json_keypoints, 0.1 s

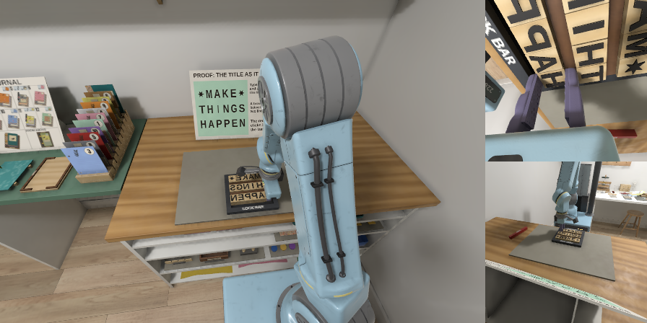R 420 41 44, 0 0 -100, 100 0 0, 29. Camera 19 175 620, 68 -8 -72, -12 -99 0
{"arm": {"points": [419.4, 40.6, 164.5, 395.3, 41.3, 44.4, 444.1, 41.1, 44.5]}}

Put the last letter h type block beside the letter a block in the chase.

{"arm": {"points": [420.6, 41.5, 164.5, 391.3, 42.2, 44.4, 450.3, 42.0, 44.5]}}
